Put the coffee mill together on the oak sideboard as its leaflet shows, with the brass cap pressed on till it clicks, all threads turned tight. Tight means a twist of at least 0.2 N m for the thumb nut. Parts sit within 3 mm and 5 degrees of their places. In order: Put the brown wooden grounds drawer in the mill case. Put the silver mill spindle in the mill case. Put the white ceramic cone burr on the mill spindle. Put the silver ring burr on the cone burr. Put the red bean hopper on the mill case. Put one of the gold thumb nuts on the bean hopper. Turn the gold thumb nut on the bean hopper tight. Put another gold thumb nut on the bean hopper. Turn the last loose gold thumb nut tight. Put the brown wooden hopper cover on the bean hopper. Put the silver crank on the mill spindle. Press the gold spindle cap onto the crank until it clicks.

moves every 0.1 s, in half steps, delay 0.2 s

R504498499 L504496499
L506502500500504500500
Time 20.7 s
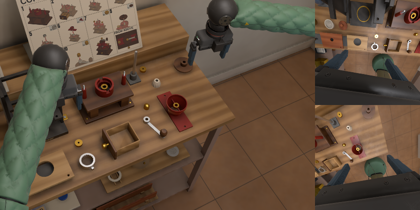C555 R571755473500600500593500536110e696718476 L458750408500600500593500536110e449722284

L511510501503510501460
L518526504505522503460
L530544509507536502460
L540562512509548501472e492532509
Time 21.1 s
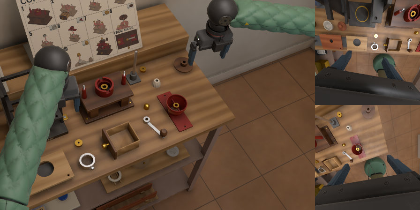C555 R571755473500600500593500536110e696718476 L459753408499600502596500529070e449723284

L545570514511554501500e492536507
L550576517511558501500
L553580518512562498500
L556584517511566496500
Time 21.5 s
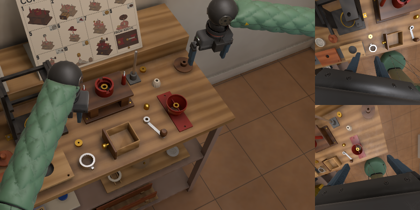C555 R571755473500600500593500536110e696718476 L468768412501600508600500491042e447730283

L558588516513568496500
L561590517513570494500e495512516
L558588516510568492500
L556580515510564492500
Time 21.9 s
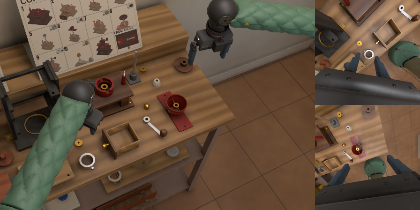C555 R571755473500600500593500536110e696718476 L479787415509599514584500446042e446735284

L548570511508554493500e493520530
L539554508506542494500e494520532
R501496497 L527534504504528494500e496510527
L516518503503516497500
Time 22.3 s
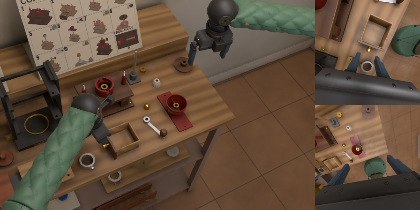C555 R571755473500600500593500536110e696718476 L489802418520597513556500417042e445739289

L508506499502508499500
hold
hold
hold
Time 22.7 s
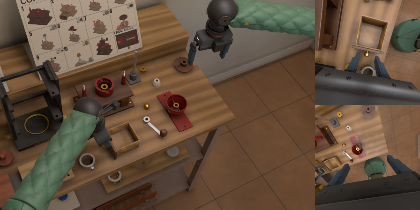C555 R571755473500600500593500536110e696718476 L491805418522597513549500413042e445739290

hold
L502496499
hold
L504492499
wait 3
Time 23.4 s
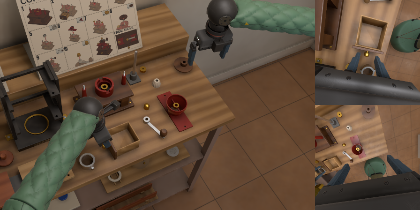C555 R571755473500600500593500536110e696718476 L491805418522597513549500413042e445739290

L502504499
L502514499
L504530499
L504542499
L504546501
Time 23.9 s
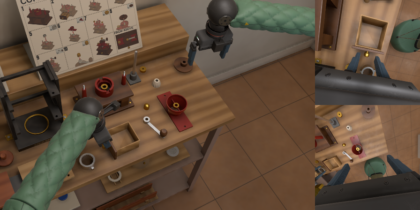C555 R571755473500600500593500536110e696718476 L491807418522597513549500413042e445740290

L502542499500498500500
L502530499
L504516499
L504504499
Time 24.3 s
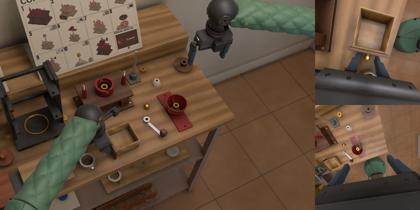C555 R571755473500600500593500536110e696718476 L491817418522597513550500413042e445742291

hold
hold
L502496499500500500468
hold
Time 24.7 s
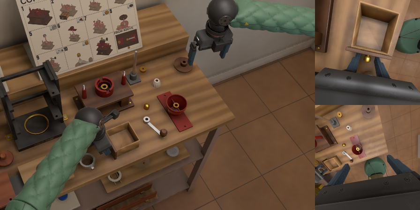C555 R571755473500600500593500536110e696718476 L492818418522597513550500413042e445742291

hold
hold
hold
hold
hold
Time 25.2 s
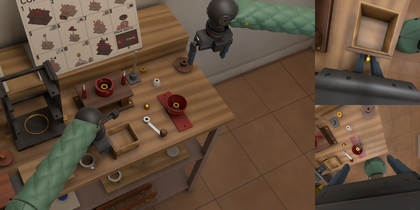C555 R571755473500600500593500536110e696718476 L491819418522597513550500413019e445742292

hold
L502488499
L503478497e501486508
L511466490500490500500e501486497
L521458482500478500500e501494485
L534458469500464500500
L543464458500452500500
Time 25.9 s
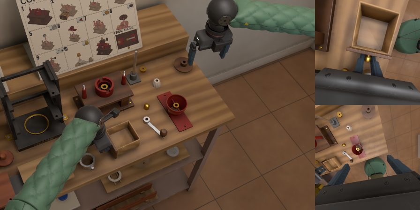C555 R571755473500600500593500536110e696718476 L493814417522597514554500416019e445741289

L551472451500442500500
L557478451499436498500
L561482462499432498500
L559488482500432500500
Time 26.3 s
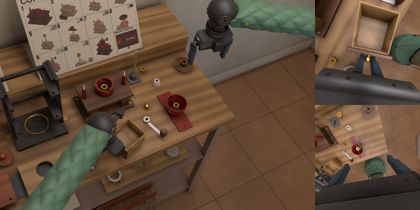C555 R571755473500600500593500536110e696718476 L500808410516597520577501436019e446743282

L551494512500430500500e495462561
L538498538499428498500
L516500560499428498500
L498506570500432500500
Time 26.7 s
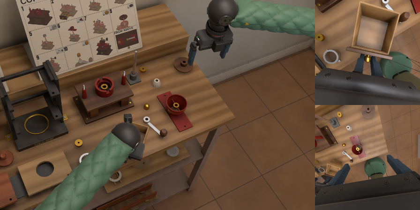C555 R571755473500600500593500536110e696718476 L511806406505597525598500481019e446741284

L488510570503438501500
L486516560503448501500e504474587
L489522544502462499500e504484568
L493526530502474499500e507492557
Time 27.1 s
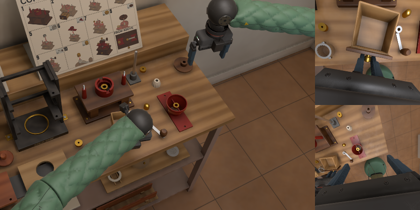C555 R571755473500600500593500536110e696718476 L512808420492597524596500529019e446732304

L498522513
L501512504501496502500
L501504497
hold
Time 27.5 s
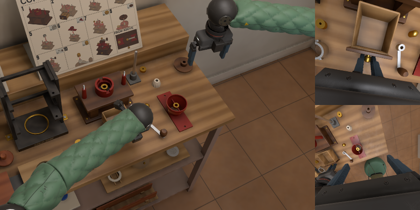C555 R571755473500600500593500536110e696718476 L510814427488597523588500548019e447730314

hold
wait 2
L501496504
L500496506
L498496511
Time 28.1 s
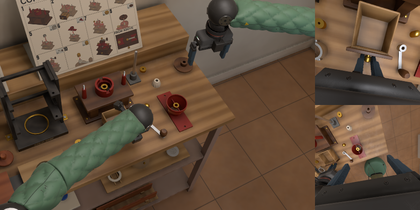C555 R571755473500600500593500536110e696718476 L510815427487597522588500548019e447730314

L495494516
L493494517
L492496515
L496496512
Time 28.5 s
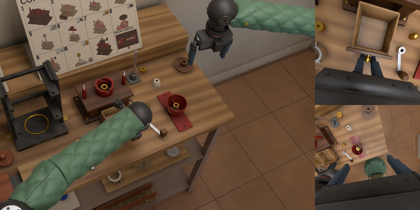C555 R571755473500600500593500536110e696718476 L509815430488597522588500548019e447730317

L496496508
L499496504
hold
L503496501500498500500
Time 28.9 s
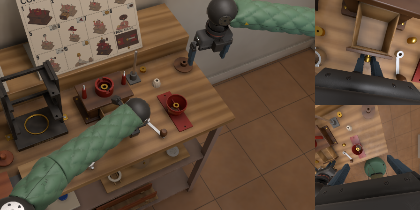C555 R571755473500600500593500536110e696718476 L507815432488597522588500548019e447730318

hold
hold
L500496500
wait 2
L499496504
L495496510
L491496522
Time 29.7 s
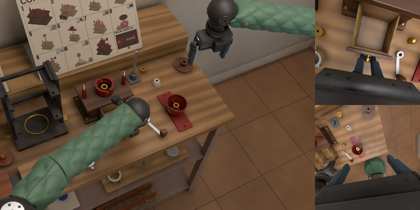C555 R571755473500600500593500536110e696718476 L507815432488597522587500548019e447730318

L484496535
L478496548e506492536
L468496568e508490544
L501500504500500500500e499504504 B500500500
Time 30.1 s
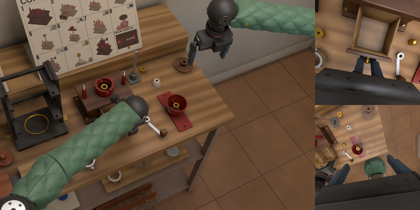C555 R571755472500600500593500536110e696718476 L506815433489597519588501548019e447730319

B500500500
L505502503504498501500
hold
L503502503
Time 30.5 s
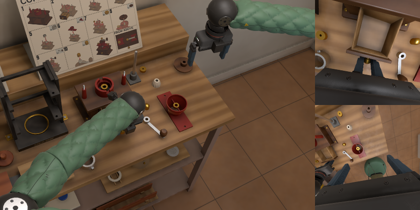C555 R571755472500600500593500536110e695719476 L505814433490598515589502546019e448728321

hold
L499494504
hold
L500496500
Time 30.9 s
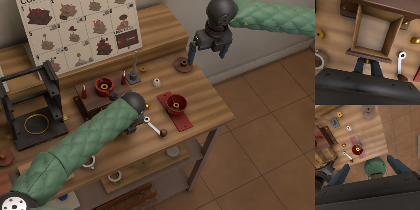C555 R571755473500600500593500536110e696718476 L506815433491598515589501545019e448729320

L502494499
L504494499504496499500
L507494496503494495500
L508492493499494492500
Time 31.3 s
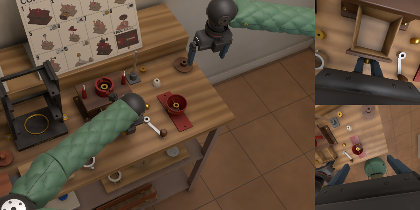C555 R571755473500600500593500536110e696718476 L506815433490598517589501546019e447729319

L509492495499494492500
L507494496500496494500
L505496496501498496500
L504496499
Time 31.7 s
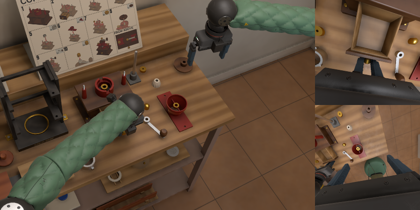C555 R571755472500600500593500536110e696718476 L507814432495599516586496550019e447730317

hold
hold
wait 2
L504498501501500502500
L505498503
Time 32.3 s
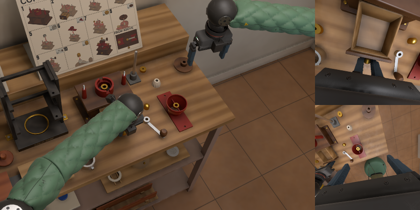C555 R571755472500600500593500536110e696718476 L507814432497599517586495550019e447731316

L503498503499502504500
hold
hold
L504496499
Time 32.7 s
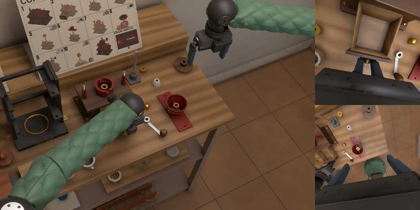C555 R571755472500600500593500536110e696718476 L507815433495599516587496550019e447730318

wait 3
L501496502
L497496505
L493496511
L490496520e504494524
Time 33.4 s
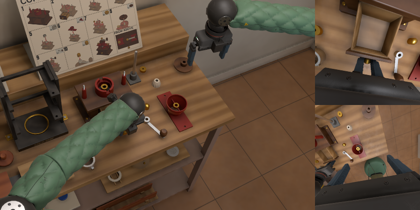C555 R571755472500600500593500536110e696718476 L507815433495599516587496550019e447730319

L484496533e505494532
L479494543e507494540
L474496547e508496542
L474496549e509496545
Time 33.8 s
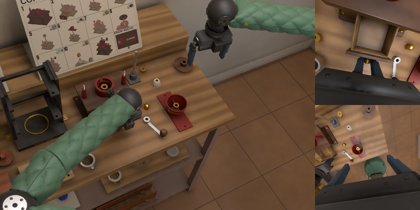C555 R571755472500600500593500536110e696718476 L503815440495599516587496550019e448729323

L474496547
L475498544
L482500535
L487500525
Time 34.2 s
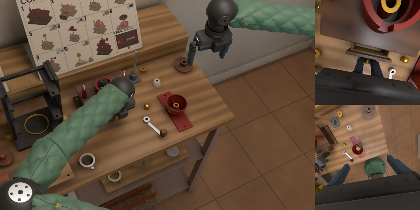C555 R571755472500600500593500536110e696718476 L498815449495599516587497550019e449728328

L492498515
L496498508
hold
hold
